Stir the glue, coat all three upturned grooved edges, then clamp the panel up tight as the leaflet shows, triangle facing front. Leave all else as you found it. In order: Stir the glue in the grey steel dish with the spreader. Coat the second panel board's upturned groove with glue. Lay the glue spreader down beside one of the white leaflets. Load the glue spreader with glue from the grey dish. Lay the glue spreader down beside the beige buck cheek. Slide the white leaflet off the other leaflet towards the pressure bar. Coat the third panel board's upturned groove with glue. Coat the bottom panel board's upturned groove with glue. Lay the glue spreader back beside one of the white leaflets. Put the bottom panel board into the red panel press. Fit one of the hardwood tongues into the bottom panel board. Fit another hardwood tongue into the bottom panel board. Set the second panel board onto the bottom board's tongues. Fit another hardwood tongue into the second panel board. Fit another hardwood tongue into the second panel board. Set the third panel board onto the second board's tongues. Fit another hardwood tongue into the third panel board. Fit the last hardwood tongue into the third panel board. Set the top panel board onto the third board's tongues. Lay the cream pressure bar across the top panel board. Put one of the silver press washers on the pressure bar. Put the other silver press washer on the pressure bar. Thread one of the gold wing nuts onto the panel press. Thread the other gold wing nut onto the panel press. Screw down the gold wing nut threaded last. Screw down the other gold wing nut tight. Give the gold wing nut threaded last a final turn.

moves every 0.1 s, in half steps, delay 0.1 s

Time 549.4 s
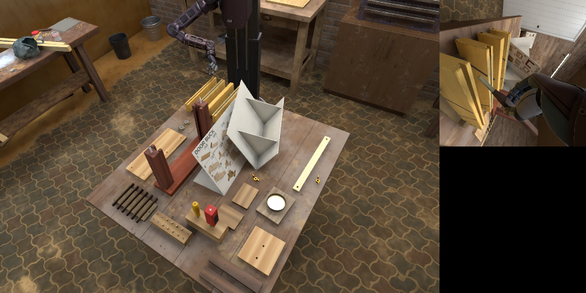C550 R460772630449547428579493439009t511527605i520548605m505549605r491535547l484529549e405727693

R503524501507498497500
R499522496506498498500
R478514468
R457506435
R443500413e491466482
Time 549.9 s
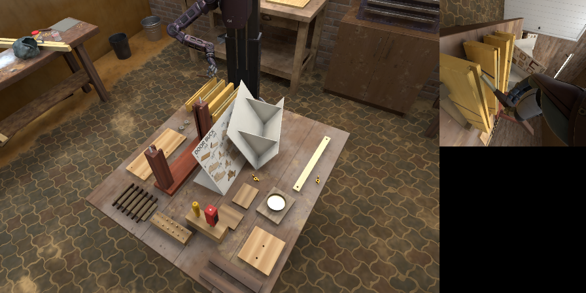C550 R459776628450550429579494440009t511527605i520548605m505550605r491535547l484529549e405727693

R439500406e495466476
R438500404e498472475
R439498406e502478473
R439498408
R438498411
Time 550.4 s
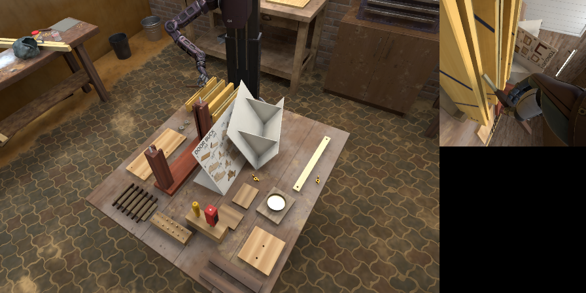C550 R444777605450550429579494440009t511527605i520548605m505550605r491535547l484529549e404720687

R442498414
R446498418
R452498424500500500500
R455498430
R456498434
